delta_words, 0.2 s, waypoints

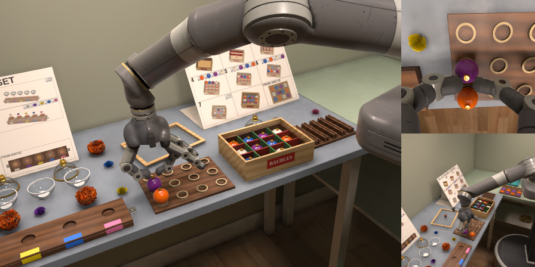R -163 595 846, 1 100 0, 94 -1 34, 12, tips 0 -19 158, 30 124 157, 0 17 160, -30 124 157. Base. Camera 1455, -3 49 87, 100 7 0

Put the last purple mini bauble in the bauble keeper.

R down 6 away 1 open 1t500500500i500500500m500500500r500499500 B500500500
